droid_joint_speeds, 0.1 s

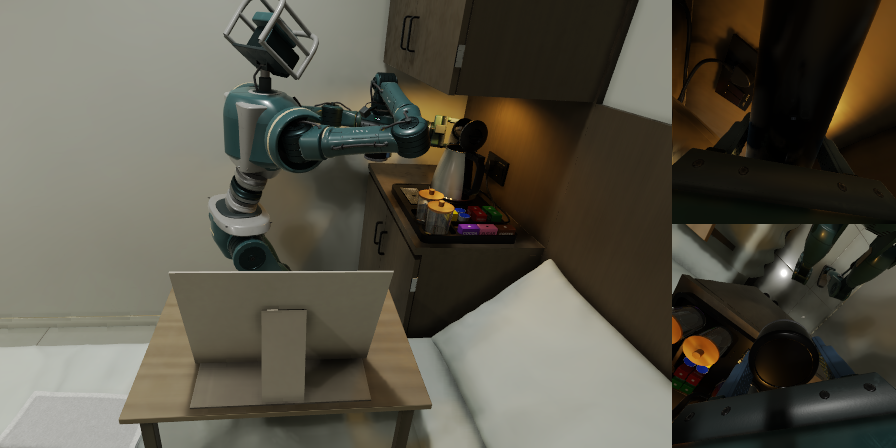R joints 108 52 -79 123 -66 105 -138, 339 -189 1114, 0 0 -100, -54 84 1, 76. L joints 85 -10 -86 31 38 2 -20, 747 -163 1132, 74 -67 -1, 29 31 91, 77. Torso joints 397. Base. Camera -414 -1256 1494, 45 77 -45, 88 -47 7

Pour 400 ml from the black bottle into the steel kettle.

[0.00, -0.01, 0.00, 0.00, 0.00, 0.00, 0.00, 0.40, -0.11, -0.02, 0.12, -0.01, 0.21, 0.02, 0.25, 0.38, 0.000, 0.000, 0.000, 0.00]
